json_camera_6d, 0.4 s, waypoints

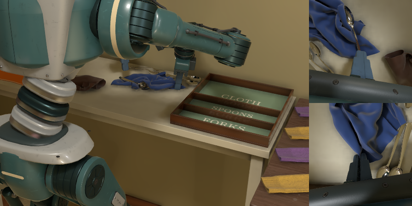R 81 -62 1633, -13 81 57, 10 -56 82, 3. L -104 -128 1650, 5 90 43, -93 20 -30, 0. Base. Camera 719, 1 -89 -46
{"right": {"position": [0.081, -0.062, 1.633], "rotation": [-0.987, -0.163, 0.006, 0.099, -0.564, 0.820], "gripper": 0.003}, "left": {"position": [-0.104, -0.128, 1.650], "rotation": [0.358, 0.382, -0.852, -0.932, 0.197, -0.304], "gripper": 0.000}, "base": [0.000, 0.000, 0.000]}

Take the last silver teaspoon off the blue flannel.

{"right": {"position": [0.081, -0.062, 1.633], "rotation": [-0.987, -0.164, 0.007, 0.099, -0.563, 0.820], "gripper": 0.000}, "left": {"position": [-0.073, -0.111, 1.625], "rotation": [0.569, 0.337, -0.750, -0.815, 0.351, -0.461], "gripper": 0.015}, "base": [0.000, 0.000, 0.000]}
